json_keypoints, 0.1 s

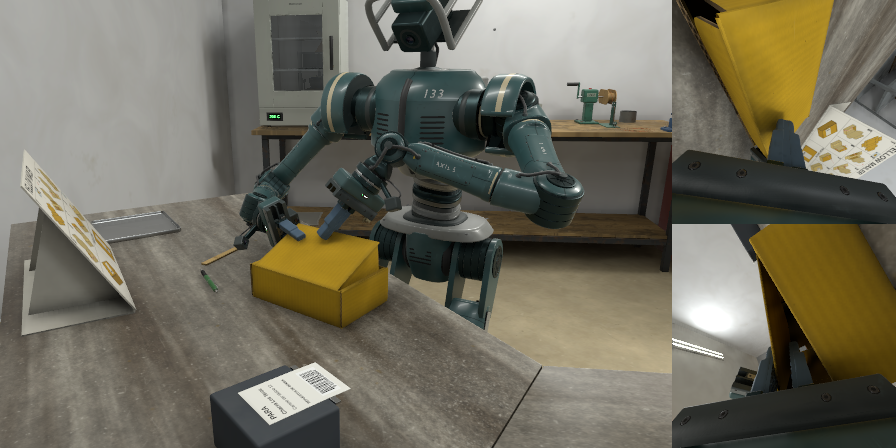R 458 -65 102, 37 92 -11, -32 2 -95, 16. L 452 -7 129, 42 -49 -76, 75 -28 59, 0. Base. Camera 1287 605 466, -78 -55 -30, -57 82 -1
{"right": {"points": [414.4, -175.7, 114.4, 464.0, -65.1, 118.8, 452.5, -64.4, 84.8]}, "left": {"points": [401.9, 51.9, 220.8, 459.6, -9.8, 135.0, 444.5, -4.1, 123.1]}, "base": [0.0, 0.0, 0.000]}

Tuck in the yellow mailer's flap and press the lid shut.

{"right": {"points": [404.9, -197.7, 118.6, 455.8, -87.2, 127.4, 442.0, -86.2, 86.0]}, "left": {"points": [400.9, 51.7, 219.9, 458.6, -9.9, 134.0, 443.5, -4.3, 122.1]}, "base": [0.1, 0.2, 0.000]}
